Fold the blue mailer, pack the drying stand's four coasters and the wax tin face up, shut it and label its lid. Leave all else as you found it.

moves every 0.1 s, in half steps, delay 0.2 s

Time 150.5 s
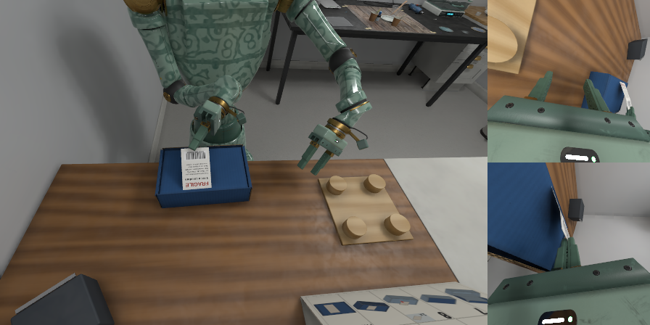C552 R470614352459532414505407463000e439627437 L554626348454574451420441485060e593588446

R498532511500500500514
R499520507500502500509
hold
R500500500500500500500
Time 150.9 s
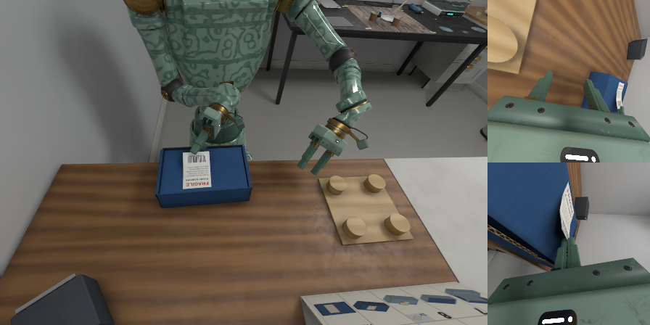C552 R469622355459532414505407463009e436628441 L554626348454574451420441485060e593588446

hold
Re489500485
Re482500473
R499498507500500500504
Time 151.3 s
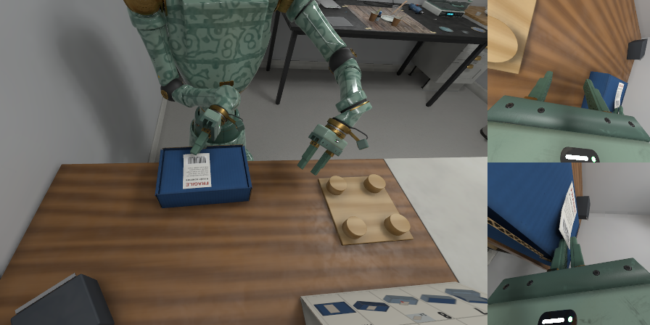C552 R469623356459532415505407463008e436628441 L554626348454574451420441485060e593588446

R497496524
R495490544504500501500
R494476551513500501500
R494468546517500502500
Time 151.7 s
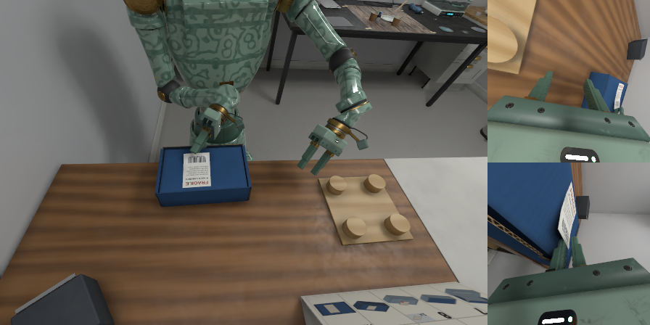C552 R469623357459531414505407464012e433628439 L554626348454574451420441485060e593588446

R496480526511500502500
hold
hold
R500498500
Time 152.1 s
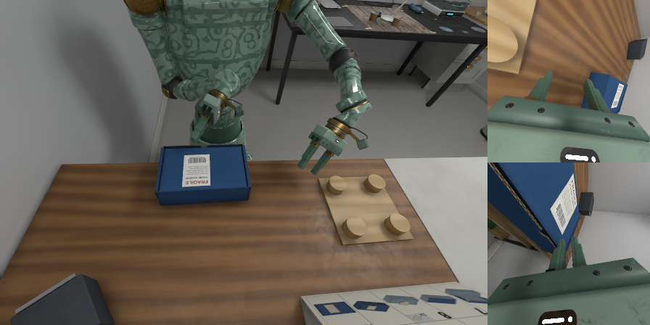C552 R468618366459539417506411455012e436628446 L554626348454574451420441485060e593588446

hold
hold
Re492500482
Re483502466
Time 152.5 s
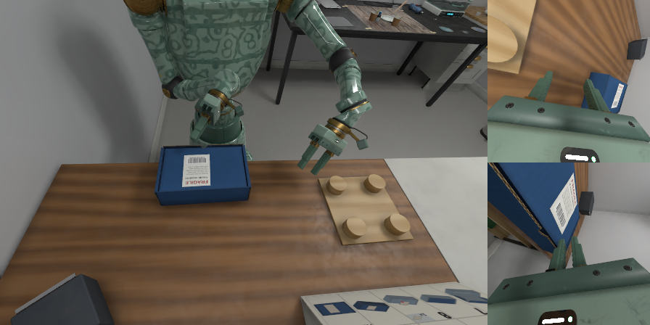C552 R468618366459538418506411455012e436628446 L554626348454574451420441485060e593588446

Re479500457
R502500491505502494488e496498459
R512500465524508476500e546488464
R521504435538510461500e580480453
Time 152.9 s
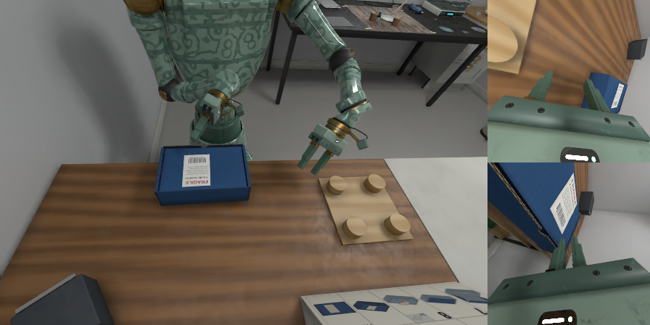C552 R468618366458538417506411456012e433628440 L554626348454574451420441485060e593588446

R522510410536502460500e565474437
R513512393531490466500e533474425
R505508384527478470500e507472415
R503508395520476475500
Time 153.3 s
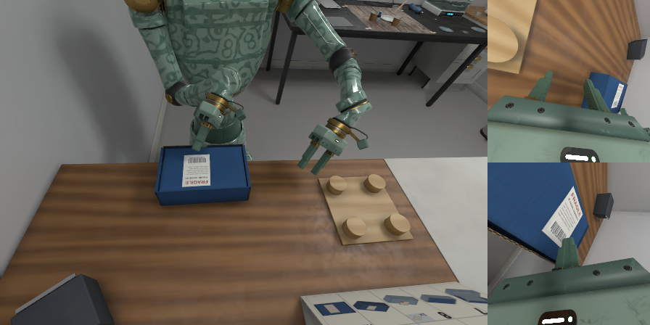C552 R471619354465562430486423438000e444625430 L554626348454574451420441485060e593588446

R501522439511484485500
R500530479
R499522499
R499502501
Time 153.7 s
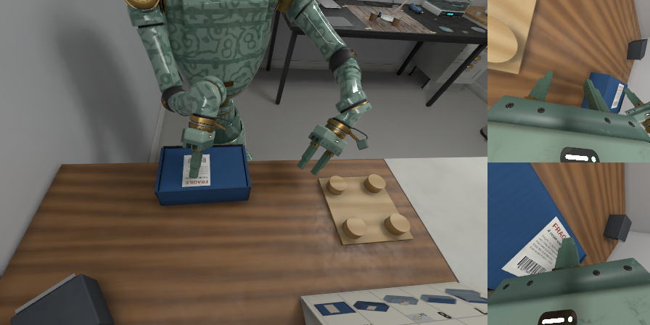C552 R472622334484576437483435426000e444620415 L554626348455574451420441485060e593588446

R499488501
R498480511
R497482543
R493496561
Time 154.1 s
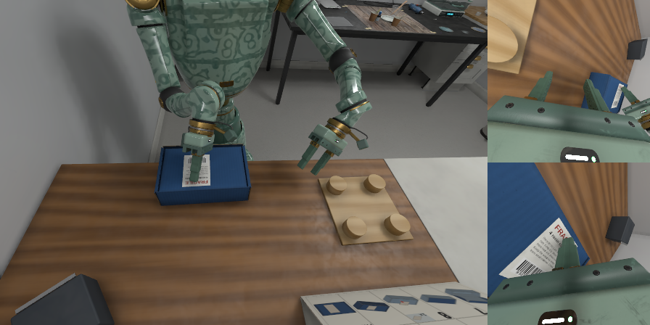C552 R472624334486577437483436425000e442620416 L554626348454574451420441485060e593588446

R494516543
R497524516
R499518501
R499502501
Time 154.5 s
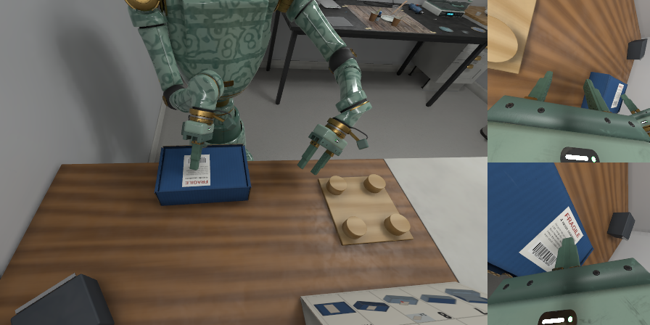C552 R472623342486577437483436425000e443623423 L554626348454574451420441485060e593588446

R499486501
R498478511
R497482543
R495498563e494514546
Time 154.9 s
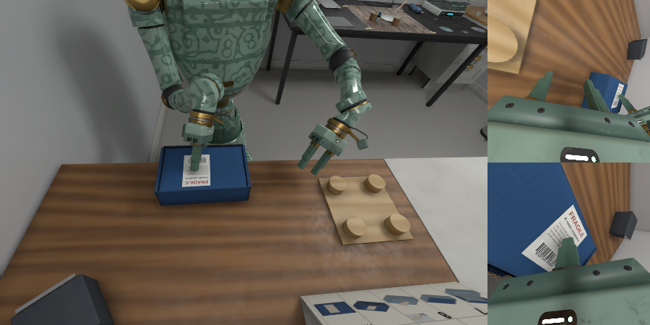C552 R471625343486577437483436425000e442623423 L554626348454574451420441485060e593588446

R495514544
R498524514
R499518499
R500502500
